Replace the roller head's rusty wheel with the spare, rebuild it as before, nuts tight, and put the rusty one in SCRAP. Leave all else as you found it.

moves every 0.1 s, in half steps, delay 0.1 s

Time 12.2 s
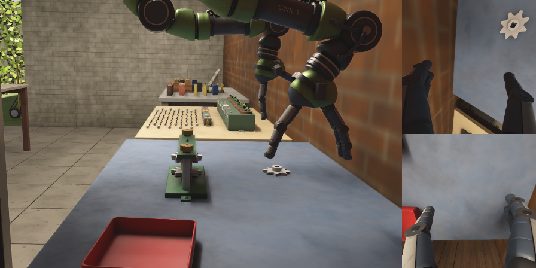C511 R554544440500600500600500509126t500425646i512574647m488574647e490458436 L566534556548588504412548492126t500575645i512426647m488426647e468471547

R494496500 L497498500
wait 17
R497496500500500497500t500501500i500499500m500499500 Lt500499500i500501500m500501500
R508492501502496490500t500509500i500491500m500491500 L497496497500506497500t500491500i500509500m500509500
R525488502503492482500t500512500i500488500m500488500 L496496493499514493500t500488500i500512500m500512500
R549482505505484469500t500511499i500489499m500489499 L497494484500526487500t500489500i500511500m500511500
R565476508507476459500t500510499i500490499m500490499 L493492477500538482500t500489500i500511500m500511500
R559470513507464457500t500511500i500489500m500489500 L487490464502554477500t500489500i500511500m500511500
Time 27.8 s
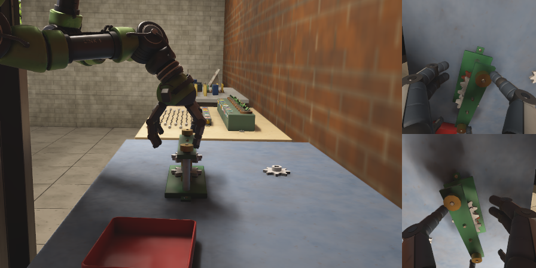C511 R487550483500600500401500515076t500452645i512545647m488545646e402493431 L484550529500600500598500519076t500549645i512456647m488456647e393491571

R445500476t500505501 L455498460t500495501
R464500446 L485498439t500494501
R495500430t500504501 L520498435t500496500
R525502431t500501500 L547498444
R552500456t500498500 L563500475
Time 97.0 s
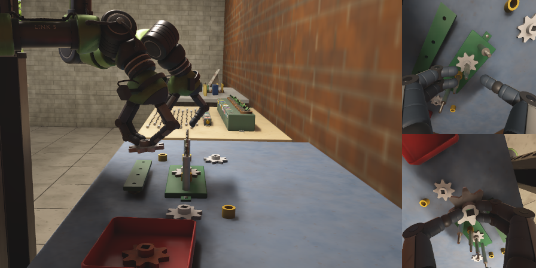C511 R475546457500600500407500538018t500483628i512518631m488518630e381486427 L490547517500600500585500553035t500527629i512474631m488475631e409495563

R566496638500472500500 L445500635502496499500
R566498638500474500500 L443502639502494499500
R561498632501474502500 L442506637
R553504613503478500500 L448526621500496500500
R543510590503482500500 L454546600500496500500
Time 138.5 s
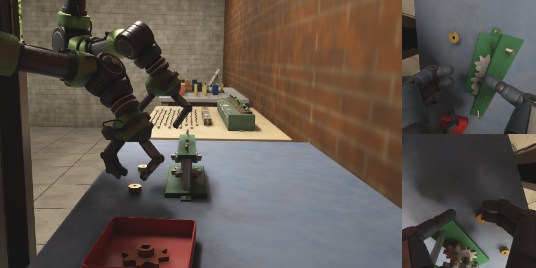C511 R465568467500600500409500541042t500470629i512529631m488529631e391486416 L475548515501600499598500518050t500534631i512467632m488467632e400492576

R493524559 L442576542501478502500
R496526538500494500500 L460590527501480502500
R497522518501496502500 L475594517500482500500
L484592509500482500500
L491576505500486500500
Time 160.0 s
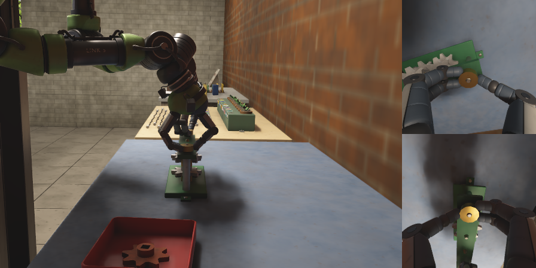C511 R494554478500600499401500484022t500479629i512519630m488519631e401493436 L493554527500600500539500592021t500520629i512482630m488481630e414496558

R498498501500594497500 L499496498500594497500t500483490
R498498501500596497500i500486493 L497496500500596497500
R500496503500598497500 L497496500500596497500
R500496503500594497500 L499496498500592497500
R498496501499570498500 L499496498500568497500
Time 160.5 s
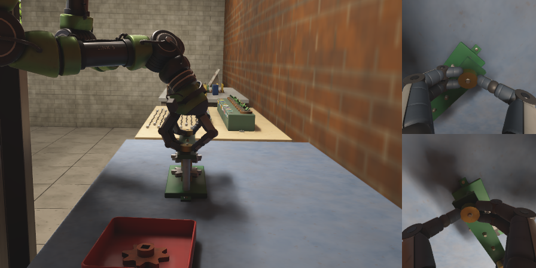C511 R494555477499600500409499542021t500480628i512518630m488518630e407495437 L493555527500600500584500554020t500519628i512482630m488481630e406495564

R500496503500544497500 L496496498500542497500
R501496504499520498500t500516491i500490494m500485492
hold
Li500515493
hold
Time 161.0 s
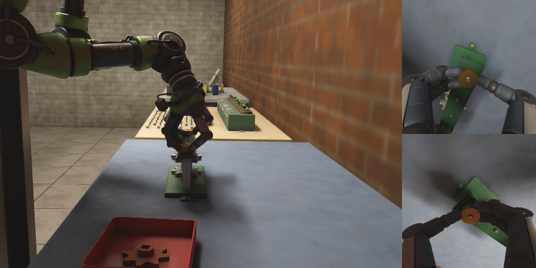C511 R494555477500600500426500567019t500482627i512516629m488520630e411495439 L494554527500600500596500527020t500519628i512481630m488484630e402494565

L495496504500506500500
L495496504500528500500
L495496504500554500500
Rt500515492m500484492 L495496504500576500500
L497496505500584500500
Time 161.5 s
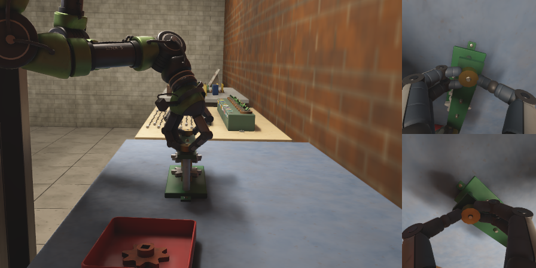C511 R494555477500600500426500567019t500482627i512516629m488520630e411495439 L493554526500600500599500512019t500519628i512481630m488485630e401494566

L498496507499566498500
Li500517491m500508494
hold
hold
hold
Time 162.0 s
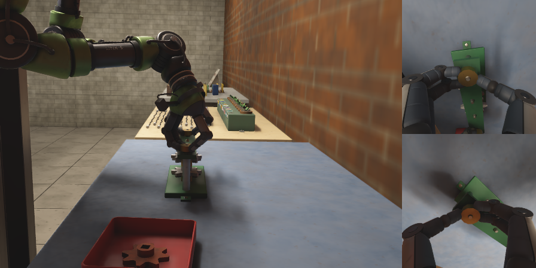C511 R494555477500600500426500567019t500482627i512516629m488520630e411495439 L493554526500600500598500480018t500519628i512479630m488486630e397493565

hold
R498498504500500500500 L498500504500500500500
hold
hold
Lt500484491i500518491
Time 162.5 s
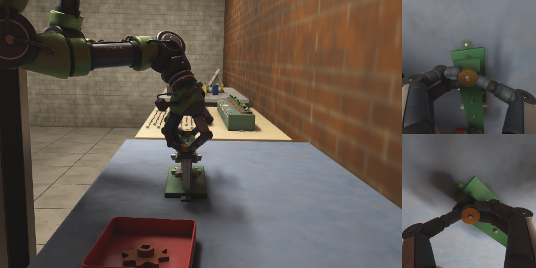C511 R494555477500600500426500567019t500482627i512516629m488520630e411495439 L493555526501600500598499481019t500519628i512479630m488486630e397493565

R498498501500500500500 L498500501500500500500
hold
hold
hold
R498500501500500500500t500514493i500490494m500484492 L498500501500500500500
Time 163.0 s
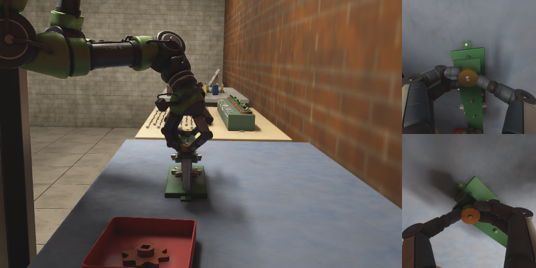C511 R494555477500600500425500566019t500482627i512516629m488520630e411495439 L493555526501600500598499482019t500519628i512479630m488486629e398493565

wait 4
Rt500508496i500494497m500490496 Lt500491496i500511496m500505497
Rt500501500i500499500m500499500 Lt500499500i500502500m500501500
Rt500499500i500501500m500501500 Lt500501500i500499500m500499500
Rt500498500i500503500m500502500 L498500501t500503500i500498500m500497500
Rt500497500i500504500m500503500 Lt500503500i500498500m500496500
Rt500493500i500510500m500507500 Lt500507500i500494500m500489500
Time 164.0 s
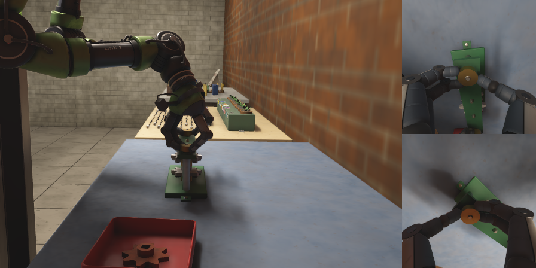C511 R494555477500600500425500566023t500479628i512517629m488522630e410495439 L493554526501600500598499482023t500521628i512477631m488485630e398493565

Rt500490501i500511501m500508501 Lt500509500i500491500m500485500
Rt500493501m500505500 Lt500506501i500494500m500487500
Rm500502500 Lt500503501i500499500m500494501
Lm500499501
R498486501500502500500 L497488500500504500500t500501500
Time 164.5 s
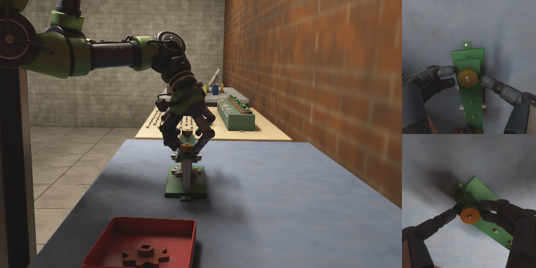C511 R494555477500600500425500566041t500470629i512528630m488529630e411495439 L494555526500600500598500482042t500529629i512469631m488470630e398493565

R500462503499506498500 L497464505500508500500m500501500
R500438503499504498500 L497442508500502500500
R495420497500500500500 L494434508500488500500
R484420485500496500500 L491438508500476500500
R468434469500494500500 L489448509500470500500
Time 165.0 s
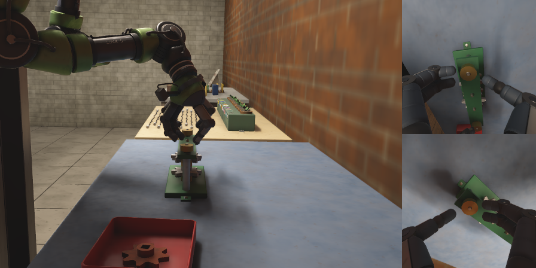C511 R494548477500600500426500568042t500470629i512529630m488529630e411495439 L493548527500600500598500481043t500531629i512471631m488470631e397493565

R455456454500494500500 L485458513500468500500
R442476442500492500500 L482466516500470500500
R441488440500492500500 L476474518500470500500
R447494448 L474482522500472500500
R463498463500496500500 L468488527500470500500
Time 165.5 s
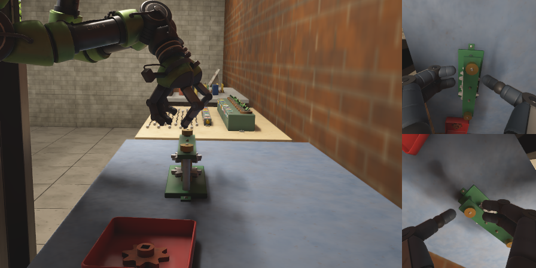C511 R486539469500600500423500564042t500470629i512529630m488529630e401493433 L491540530500600500600500501043t500531629i512471631m488470631e395493567

L463494534500466500500
R491500492 L462498538501462502500
L460500540501460502500
L465500536501464502500
L471500528500472500500
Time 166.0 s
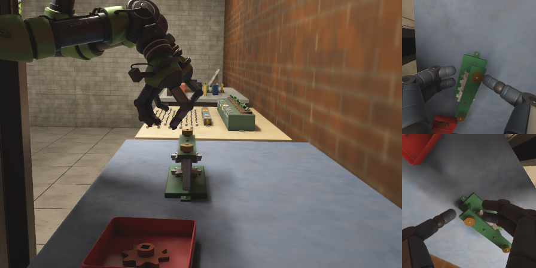C511 R482539465500600500422500563042t500470629i512529630m488529630e395491430 L484539536500600500597500524043t500531629i512471631m488470631e390491570

L480500517500482500500
hold
hold
hold
hold
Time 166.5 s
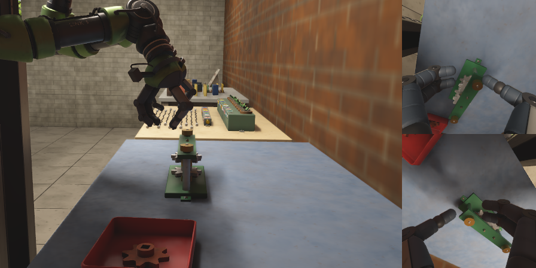C511 R482539465500600500422500563042t500470629i512529630m488529630e395491430 L480539539500600500593500536043t500531629i512471631m488470631e387489571

hold
hold
hold
hold
hold
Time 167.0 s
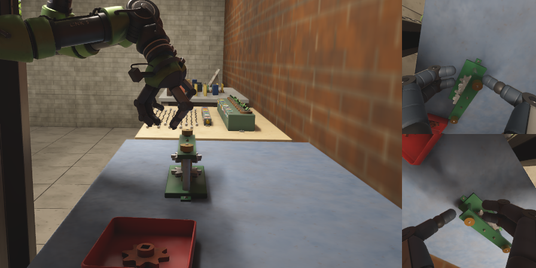C511 R482539465500600500422500563042t500470629i512529630m488529630e395491430 L480539539500600500593500536043t500531629i512471631m488470631e387489571

hold
hold
hold
hold
hold
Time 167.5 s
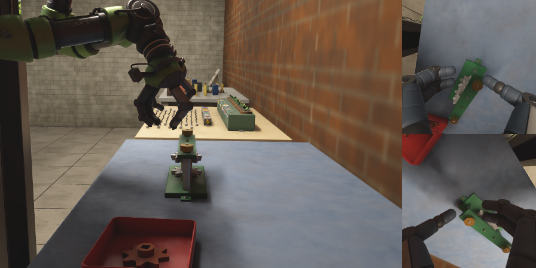C511 R482539465500600500422500563042t500470629i512529630m488529630e395491430 L480539539500600500593500536043t500531629i512471631m488470631e387489571

done
